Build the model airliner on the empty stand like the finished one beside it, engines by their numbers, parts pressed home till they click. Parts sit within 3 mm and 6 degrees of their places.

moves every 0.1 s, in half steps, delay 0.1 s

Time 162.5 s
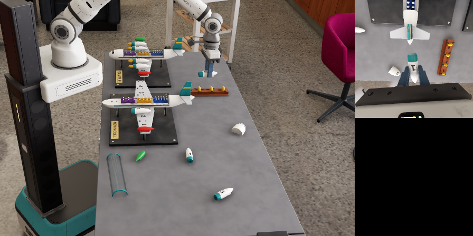C533 R541713662501600501476500597022e465607673

R386502424
R386506424
R388510423
R391514423500504503500
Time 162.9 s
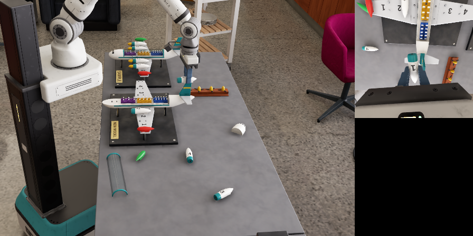C533 R519714646501600500475500597022e451596666

R390520426498506501500
R391528428500508500500
R393536427500508500500
R400550429498510501500
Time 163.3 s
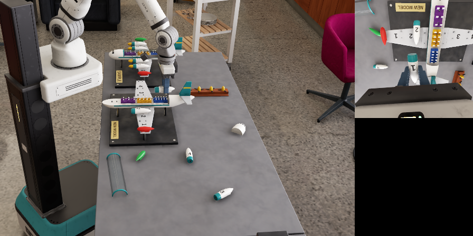C533 R496719631502600500479500598022e441591659

R407566436498512501500
R429578453498512501500
R451582466
R476570483498504501500
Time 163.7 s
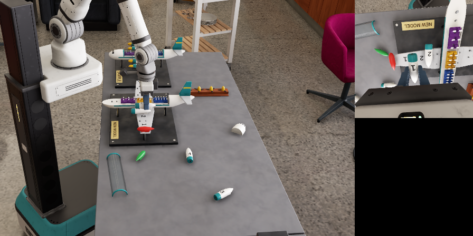C533 R479732619501600500487500599022e439593649

R490552493
R497528500
hold
hold
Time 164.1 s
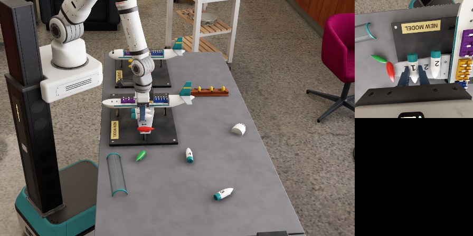C533 R477742617501600499488501599022e444599642

hold
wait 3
R502504499
R502508499503500500500
R500510500
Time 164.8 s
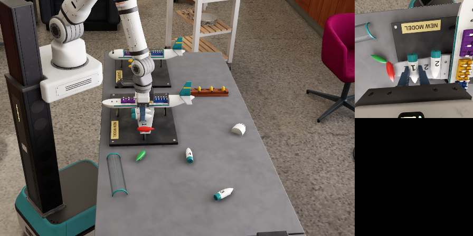C533 R477742617501600499488501599022e444599642

R500508500
R500506500
R500504500
R500504500
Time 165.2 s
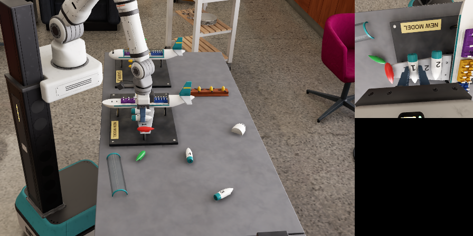C533 R477744617501600500488500599022e445601641

R500506500
R500508500
R502508499
hold
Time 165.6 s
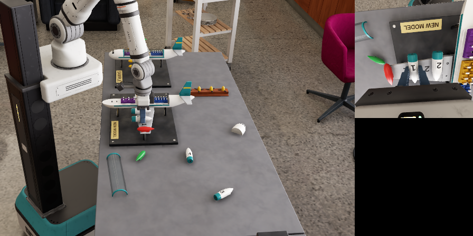C533 R477745617501600500488500599022e446602641

hold
hold
R500512500
R500520500
R500526500
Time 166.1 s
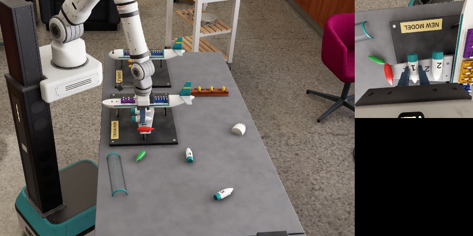C533 R477745617501600500488500599022e446602640

R501530502
hold
hold
R501520502
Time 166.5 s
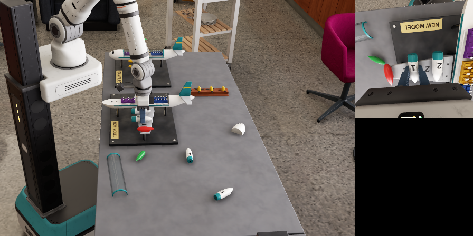C533 R477745617501600500488500599022e447602640

R501512502
R501510502
R501510502500500500500
hold
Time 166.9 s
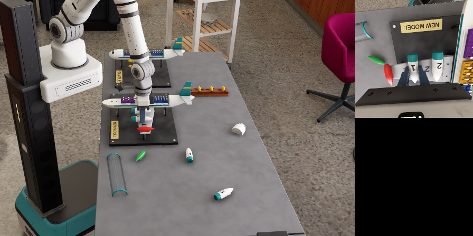C533 R477745617501600500488500599022e446602640

hold
R501504502
R501498502
R501496502
hold
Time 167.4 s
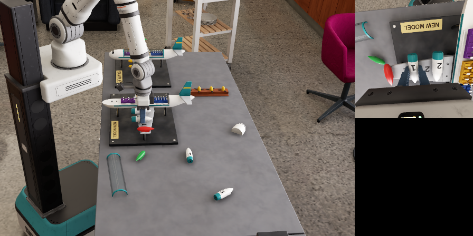C533 R477745617500600500488500599022e446602641

hold
hold
hold
R501496502500500500512
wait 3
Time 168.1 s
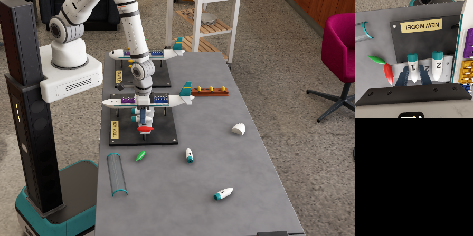C533 R477745617500600499488501599033e446601641

hold
hold
R500478500500500500506
R506458495500496500500
R532450479500474500500
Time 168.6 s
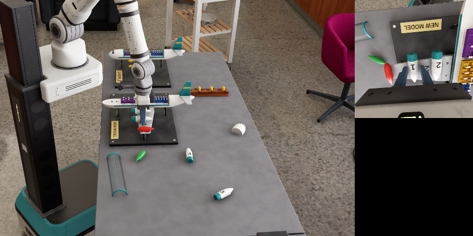C533 R477743617500600500488500599036e445601641

R561458461500450500500
R581474449501430502500
R588486444500420500500
R588494444500414500500
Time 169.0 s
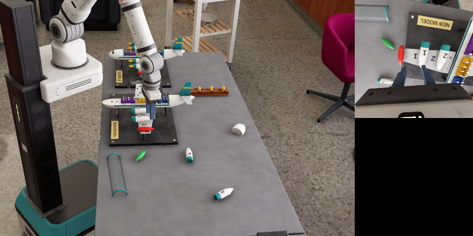C533 R488735611500600500459500591040e445600643

R586500445500414500500
R586506448500414500500
R588514447502414499500
R588532444500416497500
